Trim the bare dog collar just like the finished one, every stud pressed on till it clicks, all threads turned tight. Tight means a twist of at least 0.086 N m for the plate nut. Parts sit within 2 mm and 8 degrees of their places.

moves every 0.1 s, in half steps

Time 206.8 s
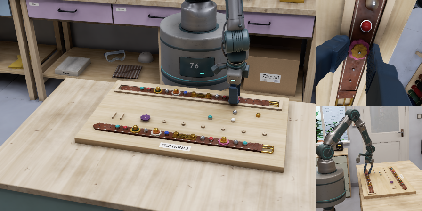C531 R564709621507596527527472592026e552562647

hold
hold
R499494504
R499486504
R501478504
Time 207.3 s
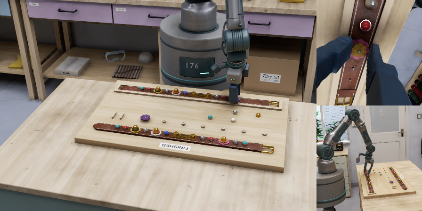C531 R564708622508596527527472592027e552562647

R502472501
R506472492500496500494
R513476480502492499500
R522482461502486499500
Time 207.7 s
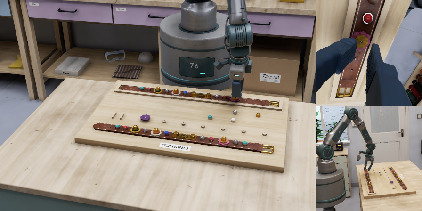C531 R567703619507596528524471593021e552559650

R532488447502482500500
R540492433502480500500
R547496424502478500500
R547500424502478500500
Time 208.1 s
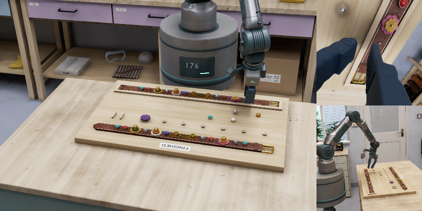C531 R575702604502595531510469595021e557566645

R541504433502478498500
R532506448502478498500
R523508461502478498500
R514510476502480500500
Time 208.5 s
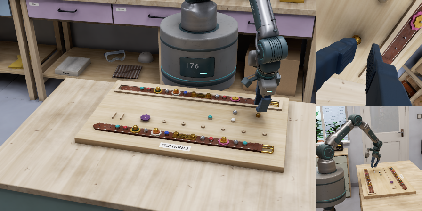C531 R581704594498594533495467594021e562575639

R507508486500484500500
R502506494500490500500
R500500498
hold
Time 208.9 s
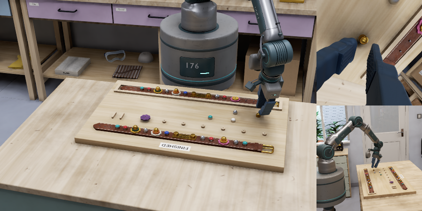C531 R582705592496594533489466594021e564578637

hold
hold
R489510507
R478522511
R478530511
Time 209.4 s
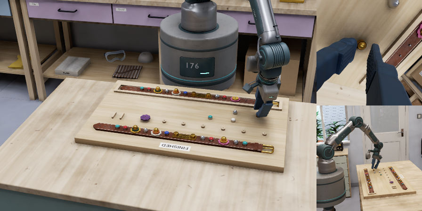C531 R580708594496594533489466594021e563579636

R487530506
R496528503
R499526504
R499518506
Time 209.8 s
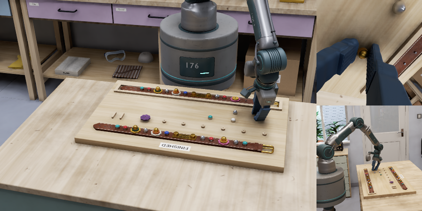C531 R579712593496595532489468594018e563581634

R499516508500498500494
hold
hold
R499512508504500501500
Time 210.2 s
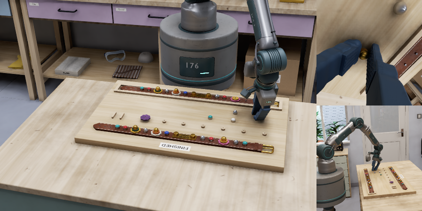C531 R579713593496595532489468594014e563581635

R499508508
R499498508
R497482510
R496464512
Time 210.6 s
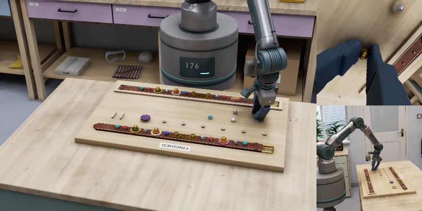C531 R579711594496594533489467594014e563581635

R492450517500504500500
R484452530500510500500
R472462545500516500500
R463474565500522500500
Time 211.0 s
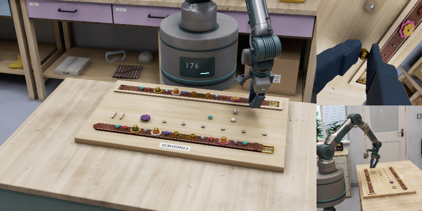C531 R575703601498594533496467594014e560572640

R459486573500526498500
R458494575500528498500
R463500563502526500500
R473504548502526500500
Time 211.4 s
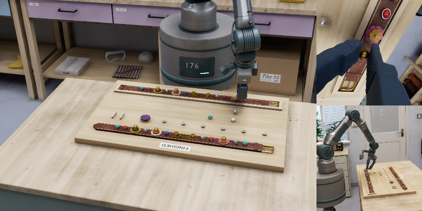C531 R568702614505594533514467593014e554563646

R483504530500524500500
R487502520500520500500
R492500512500514500500
hold
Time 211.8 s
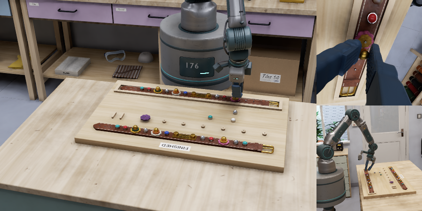C531 R566703618509594532525467591014e551562647

hold
hold
R492506510
R486514518
R486518518
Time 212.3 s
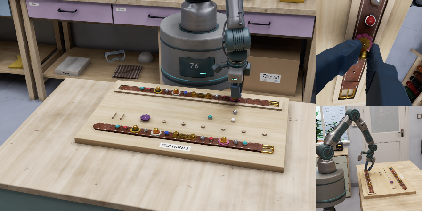C531 R565705619509594532525467591014e551562647

R492516510
R497512505
R499510502
hold
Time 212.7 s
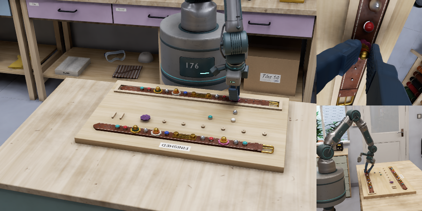C531 R564708620509594532525467591014e550563645

hold
R499498502
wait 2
R499498502500500500503
hold
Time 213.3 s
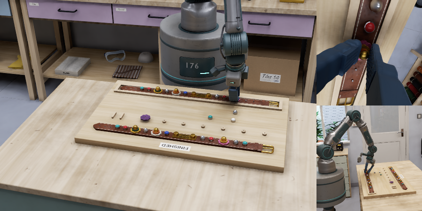C531 R564709620509594532525467591014e550564645

R501492502498500501500
R501482504494500502500
R498476501488502503500
R495476491483502505500
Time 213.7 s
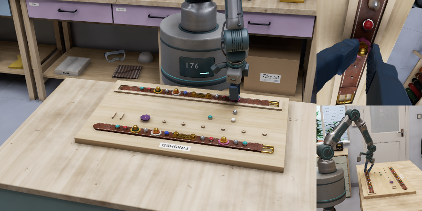C531 R564706620508596528526471592017e551561648

R493484483485500504500
R493494481
R494506487
R496514495
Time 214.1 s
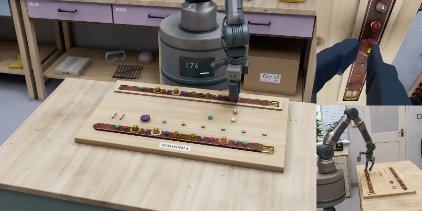C531 R563705617506597522526477594017e551559649

R499520502
R500530506
R500536506
hold
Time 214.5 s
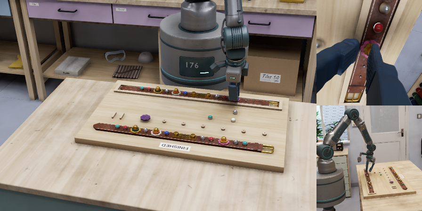C531 R563706616507597521526478594017e551561648

hold
hold
hold
R504532514
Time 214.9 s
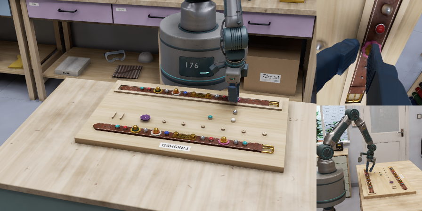C531 R562706615507597522526477594017e550561647

hold
R504516514
R503496512
R504486507
R502478499498500501503
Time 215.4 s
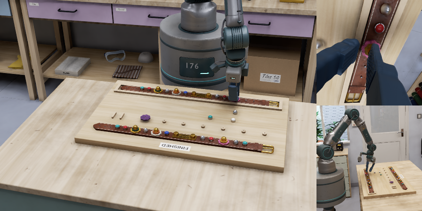C531 R563706616507597522526477594017e551560649

R498478486500496500500
R497482474502490499500
R500490461504482501500
R500494449506478501500
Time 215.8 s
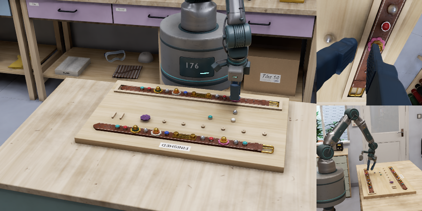C531 R563702611505597524520476595020e551561648

R499498447508474500500
R498502452508472499500
R500506462506472499500
R500510474506474500500
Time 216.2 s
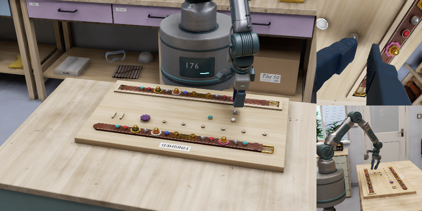C531 R563703601500595530502470595020e552568642

R500510484506476500500
R500508490504480500500
R498504496502488500500
hold
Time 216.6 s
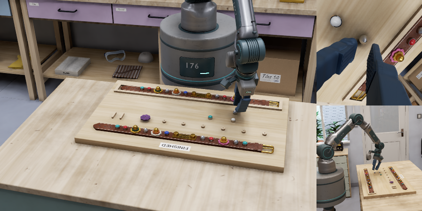C531 R563705598496594533489467594020e554572638

hold
hold
R487508506
R478520511
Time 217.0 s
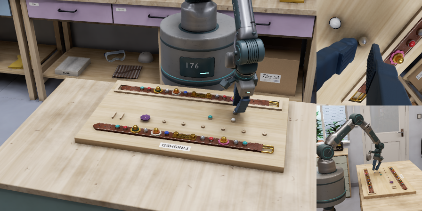C531 R562706599496594533489467594020e554572638

R478530511
R489532507
R496530503
R498526504
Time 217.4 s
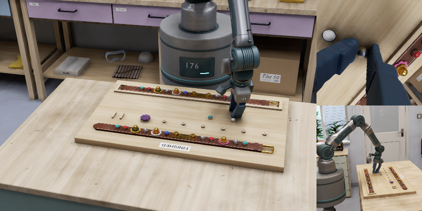C531 R560712599496594533489467594018e553575636

R497518506
R497516508502500500495
hold
hold
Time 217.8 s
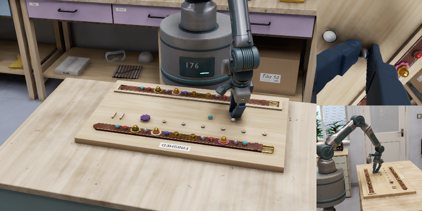C531 R560713599496594533489467594014e553576635

hold
R497508508
R497498508
R499484508
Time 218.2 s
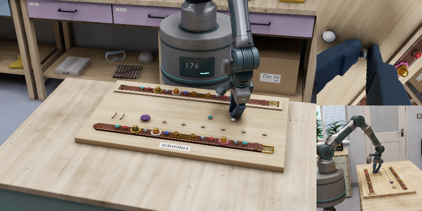C531 R560713600496594533489466594014e553576635

R501464510
R508452513498502500500
R516452520500508500500
R527462529500516500500
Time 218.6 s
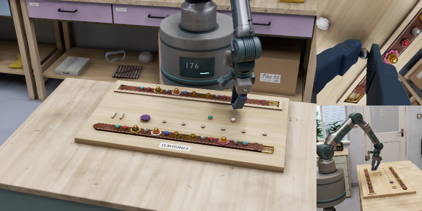C531 R562704602497594533493467594014e553570640

R540474540500522498500
R547488549500526498500
R547498549502528500500
R539502539502528500500
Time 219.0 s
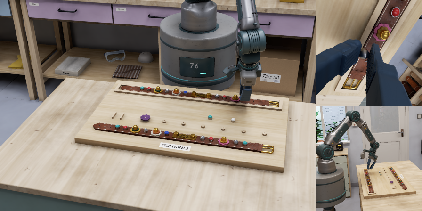C531 R571703611503594533510467594014e556565645

R530506530500528498500
R518508520500524498500
R509506515500520498500
R504502507500514500500
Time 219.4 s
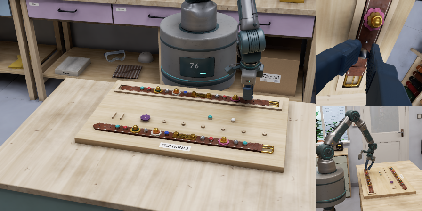C531 R575704615509594532525467591014e557564646

R501500506
hold
R499498502
hold
R497498503
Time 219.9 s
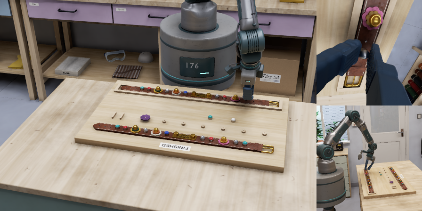C531 R575705615509594532526467591014e557564646

R493506512
R489514520
R489520520
R492520510
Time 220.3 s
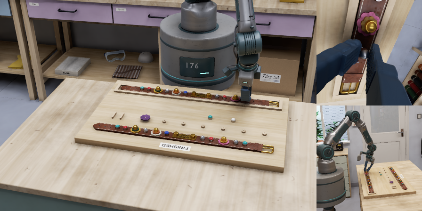C531 R574708618509594532526467591014e556565645

R497518505
R498514501
hold
hold
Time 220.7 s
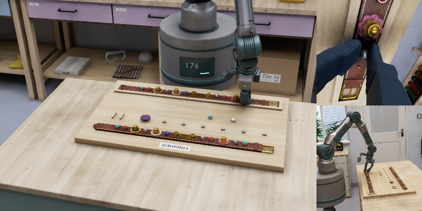C531 R574711618509594532526467591014e557567643

hold
R499498502500500500503
hold
R499490502498500501500
R499478502492500500500
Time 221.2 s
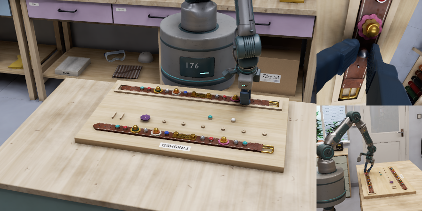C531 R574710618509595531526467591017e557566644

R498472501488500503500
R496474493485500504500
R494484485487500504500
R493494481
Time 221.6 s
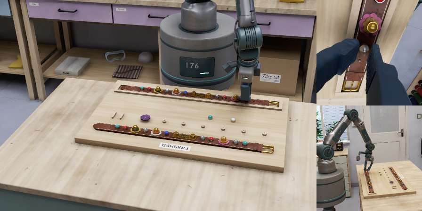C531 R573706616507597523527476593017e557561649

R494504485
R496514493
R499522502
R500530506498500501500
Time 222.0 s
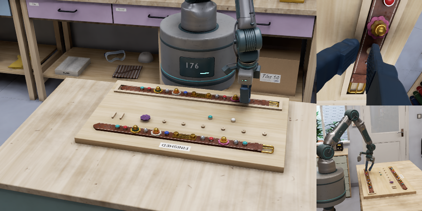C531 R573708614507597522527477594017e556563647

R500534508
hold
hold
hold
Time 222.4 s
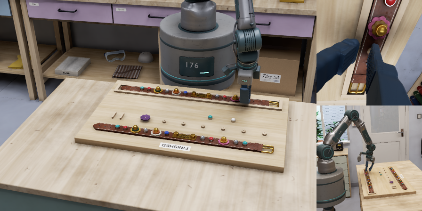C531 R572708614507597522527477594017e556563646

R500512508
R497492505
R494480502
R487470497498498501503
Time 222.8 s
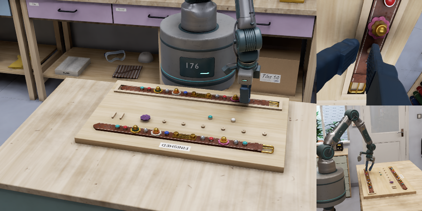C531 R572706613506597522527477594017e556562648

R472470487500494500500
R456476475502490499500
R438486460504486499500
R427492452506480501500
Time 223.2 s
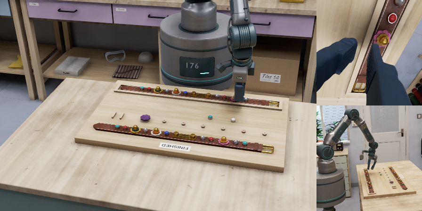C531 R565702608505597524521476595020e551561647

R419494446506478501500
R418498445506478501500
R423502449504478499500
R434506458504478502500
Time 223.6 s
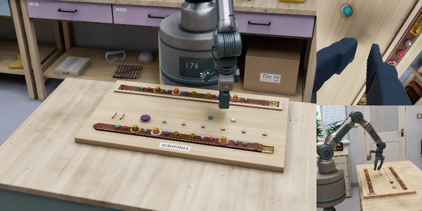C531 R549702597502596529506471596020e543567641

R450508469504478502500
R466512478506478502500
R478512487506482500500
R487508491504486500500
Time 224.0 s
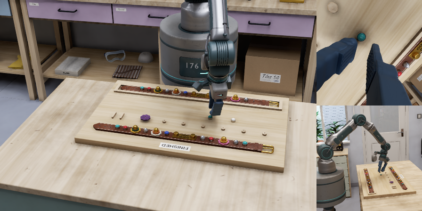C531 R541704592498594533492467594020e541573636

hold
hold
hold
hold
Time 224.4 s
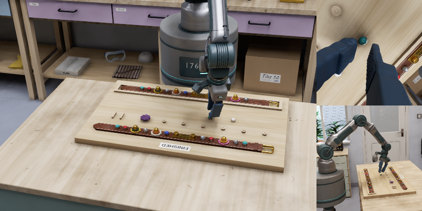C531 R540705591496594533489466594020e541574635

hold
R502498502
hold
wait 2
R489510507
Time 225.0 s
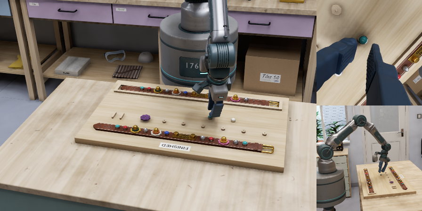C531 R540705591496594533489467594020e541574635

R481522510
R481532510
R489532505
R496530503
